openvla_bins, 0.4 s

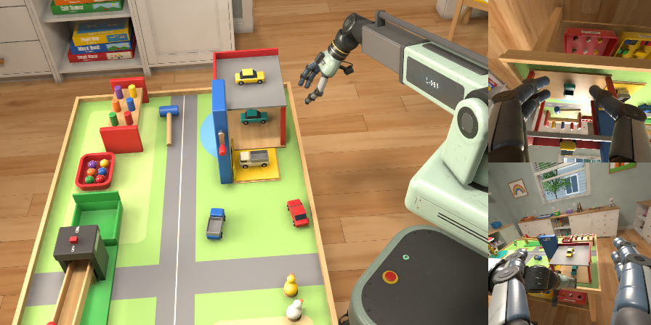R 317 -527 1386, -94 33 -9, -28 -58 77, 126, tips 0 -75 146, 12 74 147, -12 74 147. L 190 -216 1531, -47 62 63, 6 73 -68, 60, tips 0 39 145, 12 -38 146, -12 -38 147. Camera 1681, -4 -70 -71

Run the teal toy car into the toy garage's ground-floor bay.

128 128 128 128 128 128 255 128 128 128 128 128 128 128 128 128 131 126 127 128 130 127 122 128 128 128 128 128 128 128 128 128
